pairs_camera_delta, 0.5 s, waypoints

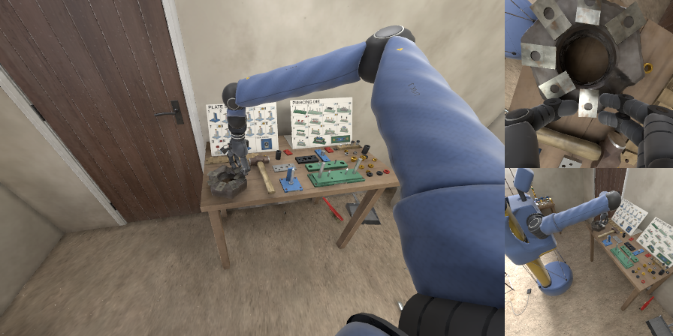R -63 9 832, -1 78 63, -53 -54 66, 31, tips 0 -28 159, 15 25 160, -15 26 161. Base. Head -14 38. Camera 1382, 0 -78 -62

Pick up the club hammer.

position x=+0 y=-27 z=-21 grip=+1 thumb thumb_x=+0 thumb_y=-1 thumb_z=+0 index index_x=+0 index_y=+0 index_z=+0 middle middle_x=+0 middle_y=+1 middle_z=-1 | base forward=+0 left=+0 turn_left=+0.0
